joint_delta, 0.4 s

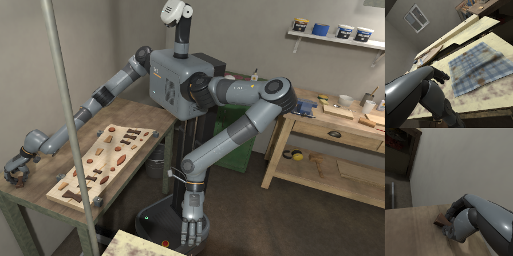R joints 44 22 -49 45 19 -44 57, 734 -222 861, 0 0 -100, 97 -25 0, 13, tips 17 33 123, 25 63 124, 6 63 124, -13 40 60. L joints 62 120 -103 134 -147 53 -67, 322 456 984, 1 0 -100, -60 -80 0, 96, tips 17 13 122, 29 -106 123, 6 -107 125, -18 -107 121. Torso joints 794. Base. Camera 693 819 1725, -57 -61 -54, -77 63 11

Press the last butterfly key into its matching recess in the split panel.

R486546504600516451490487t501509497i500495498m500495498r500501497 L500500499501498501502500
